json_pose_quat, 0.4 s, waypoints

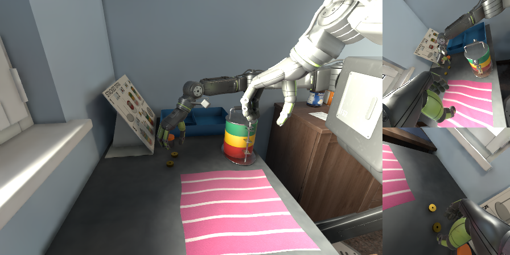R 642 -58 59, 0 0 -100, 70 72 0, 44, tips 15 17 125, 21 76 125, 4 76 125, -12 77 122, -28 78 109. L 355 124 259, 0 1 -100, -82 57 1, 44, tips 15 -18 124, 21 -76 125, 4 -77 125, -13 -77 122, -28 -79 109. Base. Camera 456 565 420, 17 -90 -41, -98 -18 -1
{"right": {"position": [0.642, -0.058, 0.059], "rotation": [0.001, 0.376, 0.927, -0.001], "gripper": 0.044, "thumb": [0.015, 0.017, 0.125], "index": [0.021, 0.076, 0.125], "middle": [0.004, 0.076, 0.125], "ring": [-0.012, 0.077, 0.122], "little": [-0.028, 0.078, 0.109]}, "left": {"position": [0.355, 0.124, 0.259], "rotation": [0.001, -0.462, 0.887, 0.006], "gripper": 0.044, "thumb": [0.015, -0.018, 0.124], "index": [0.021, -0.076, 0.125], "middle": [0.004, -0.077, 0.125], "ring": [-0.013, -0.077, 0.122], "little": [-0.028, -0.079, 0.109]}, "base": [0.000, 0.000, 0.000]}

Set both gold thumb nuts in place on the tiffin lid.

{"right": {"position": [0.640, -0.055, 0.011], "rotation": [0.004, 0.376, 0.926, -0.004]}, "left": {"position": [0.354, 0.124, 0.259], "gripper": 0.043}}
